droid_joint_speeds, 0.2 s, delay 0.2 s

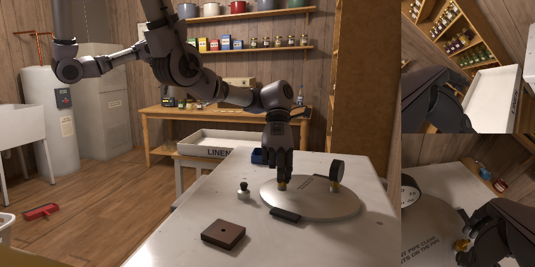R joints 13 -2 61 -25 -103 141, 374 -343 921, 1 0 -100, -76 -65 -1, 31, tips 15 24 124, 23 70 126, 5 70 125, -11 40 66, -27 37 59. L joints -6 19 115 22 -58 -7, 487 327 1105, 22 1 -98, -95 24 -21, 96, tips 15 12 123, 26 -105 124, 5 -106 125, -16 -106 122, -40 -102 103. Torso joints 715. Base. Camera -211 -767 1210, 58 78 -24, 79 -61 -3

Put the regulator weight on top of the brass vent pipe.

[-0.45, -0.17, 0.62, -0.55, 0.47, -1.11, 0.67, 0.000, 0.000, 0.000, 0.000, 0.000, 0.000, 0.000, 0.000, 0.000, 0.000, 0.000, 0.000, 0.000, 0.000, 0.000, 0.00, 0.00, 0.00, 0.00, 0.00, 0.00, 0.00, 0.000, 0.000, 0.000, 0.000, 0.000, 0.000, 0.000, 0.000, 0.000, 0.000, 0.000, 0.000, 0.000, 0.000, 0.000, 0.000, 0.000, 0.000, 0.00]
